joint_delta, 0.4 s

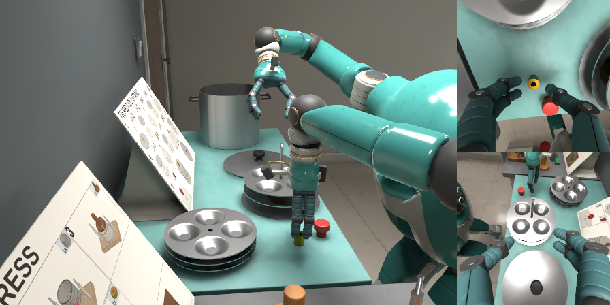R joints 114 108 -68 125 -41 63 -135, 397 -191 1076, 13 65 -75, 99 -9 9, 64, tips 0 -41 146, 12 40 147, -12 40 147. L joints 112 64 -72 117 -81 90 -31, 440 124 927, 2 0 -100, -33 -94 0, 38, tips 0 28 145, 12 -27 146, -12 -27 146. Torso joints 400. Base. Camera 726 766 1356, -20 -91 -36, -98 22 -2

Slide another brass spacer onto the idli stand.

R499499499500500499499499t500500500i500500500m500500500 L484496477509475474506485t500492500i500507500m500507500 B500500500
